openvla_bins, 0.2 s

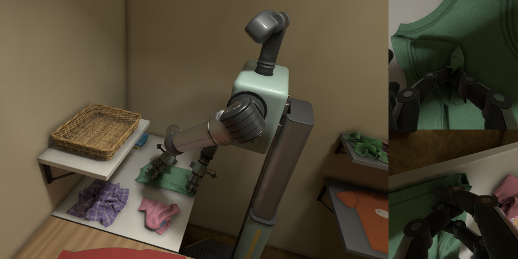R -20 312 1386, -44 90 3, -6 0 -100, 0, tips 0 5 142, 23 -13 139, 0 16 152, -23 -14 139. L -203 234 1463, -58 74 36, 45 -8 89, 0, tips 0 6 145, 23 -78 145, 0 -10 148, -23 -77 145. Base. Camera 1833, 13 -84 -53

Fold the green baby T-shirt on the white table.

128 128 128 128 128 128 1 128 122 132 128 136 131 128 136 132 128 135 131 128 128 128 128 128 128 0 128 137 134 128 123 125 128 118 137 128 123 125 128 128 128
